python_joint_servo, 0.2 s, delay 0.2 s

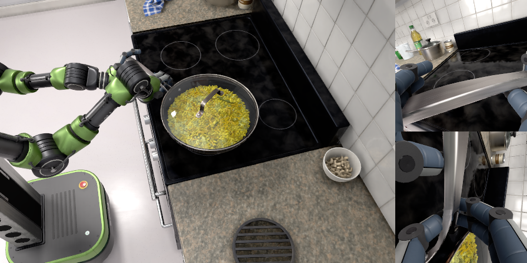R joints -19 21 100 11 -103 -20, 654 53 1027, 62 61 -49, 39 31 87, 0, tips 0 -10 146, 12 -4 142, -12 -4 142. L joints -24 -11 119 -21 -36 96, 588 138 1048, 89 45 -5, 40 -84 -36, 88, tips 0 55 145, 12 -45 147, -12 -56 145. Torso joints 650. Camera 549 -731 1901, 15 53 -84, 97 -26 1
right.servo_j([-0.336, 0.371, 1.745, 0.185, -1.795, -0.341])
right.gripper.move(0.000)
right.move_thumb(0.000, -0.010, 0.146)
right.move_index(0.012, -0.004, 0.142)
right.move_middle(-0.012, -0.004, 0.142)
left.servo_j([-0.422, -0.196, 2.082, -0.359, -0.625, 1.669])
left.gripper.move(0.088)
left.move_thumb(0.000, 0.055, 0.145)
left.move_index(0.012, -0.045, 0.147)
left.move_middle(-0.012, -0.056, 0.145)
torso.move(0.650)

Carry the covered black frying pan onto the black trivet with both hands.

right.servo_j([-0.322, 0.378, 1.768, 0.186, -1.830, -0.352])
right.gripper.move(0.001)
right.move_thumb(0.000, 0.019, 0.130)
right.move_index(0.012, -0.013, 0.137)
right.move_middle(-0.012, -0.013, 0.136)
left.servo_j([-0.424, -0.205, 2.045, -0.456, -0.485, 1.845])
left.gripper.move(0.075)
left.move_thumb(0.000, 0.050, 0.145)
left.move_index(0.012, -0.049, 0.147)
left.move_middle(-0.012, -0.050, 0.147)
torso.move(0.651)
